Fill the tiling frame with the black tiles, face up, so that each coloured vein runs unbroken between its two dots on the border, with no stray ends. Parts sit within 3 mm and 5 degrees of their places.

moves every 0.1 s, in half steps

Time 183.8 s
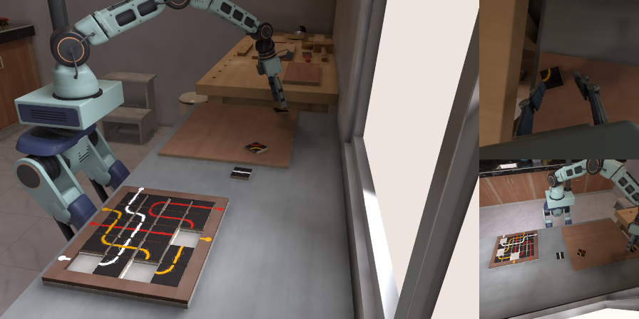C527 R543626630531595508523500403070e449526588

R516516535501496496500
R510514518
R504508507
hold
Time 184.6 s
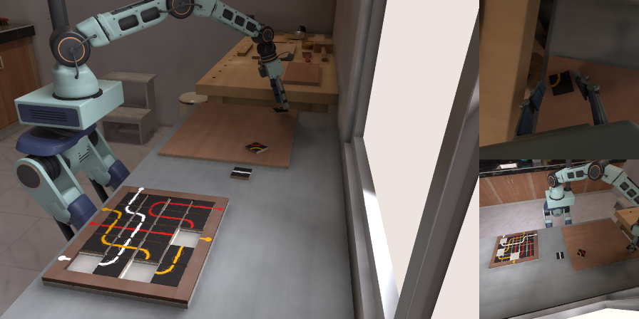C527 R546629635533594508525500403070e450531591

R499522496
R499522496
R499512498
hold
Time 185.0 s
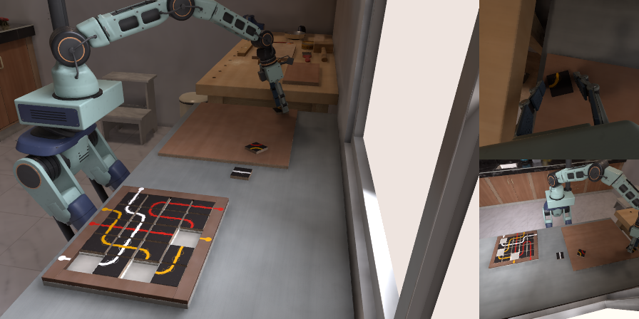C527 R545632635533594508525500403070e450533591

hold
hold
R500500500500500500478
hold
hold
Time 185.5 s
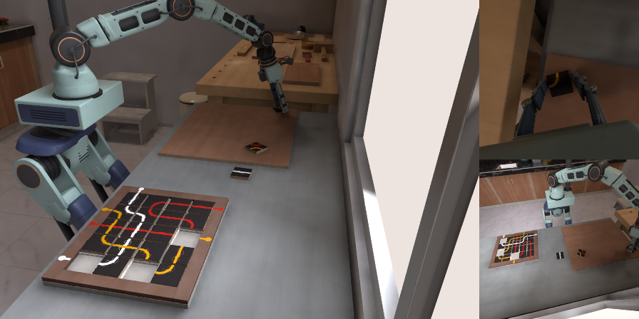C527 R545632635533594508525500403058e450533591

hold
hold
hold
R500500500500500500493
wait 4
R500482500
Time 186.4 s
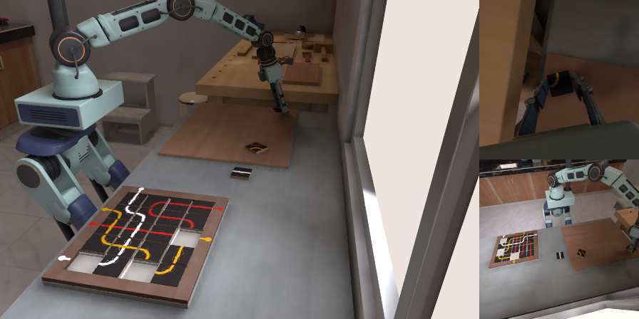C527 R545632635533594508525500403054e450533591

R496466493500502500500
R486460467
R475470434500504500500
R466478408501506502500
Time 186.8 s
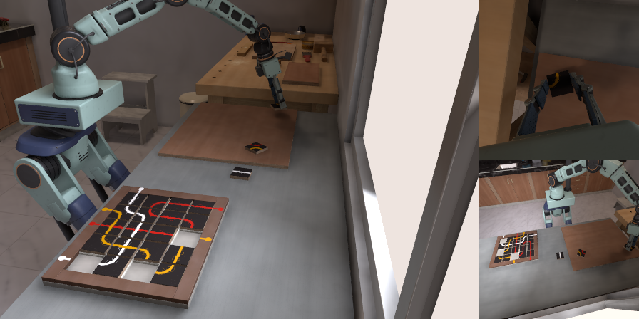C527 R542625625534594508523500403054e448522587

R461482393501506502500
R457486386501506502500
R455490387499506503500
R455492387498506501500
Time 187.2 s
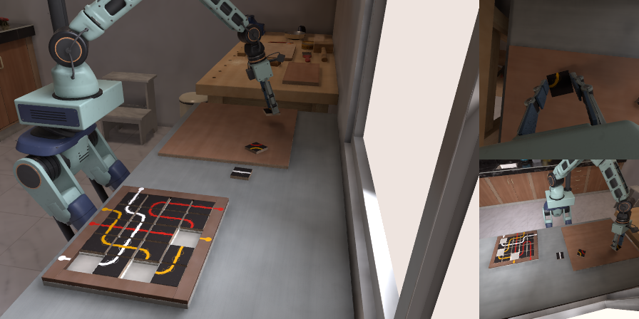C527 R532622601534594507519500402054e442506574

R457492388498506501500
R457494388499506503500
R457496388499506503500
R457496386499506503500
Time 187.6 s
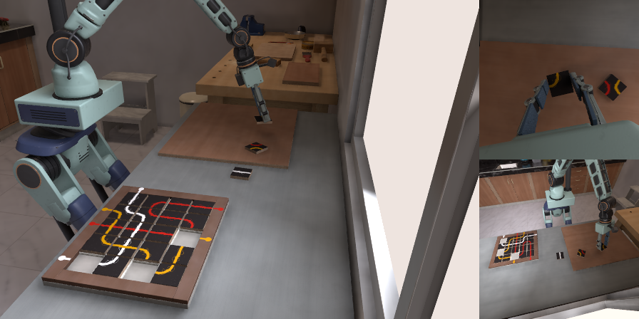C527 R523621576534594505514500401054e436496561

R457496386501506502500
R457496386500506500500
R457496388500506500500
R458498390499506503500
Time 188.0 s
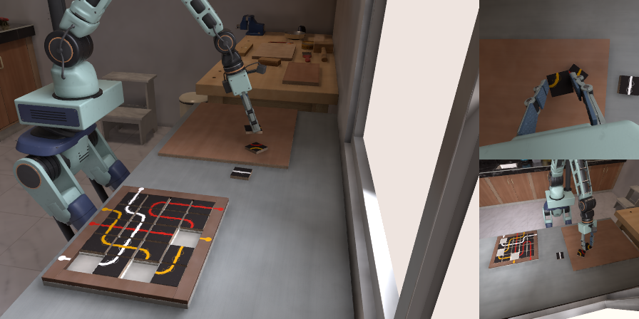C527 R513620552535594504510500400054e430490547

R457498388499506503500
R457498386500506500500
R457498386500506500500
R457500386501506502500
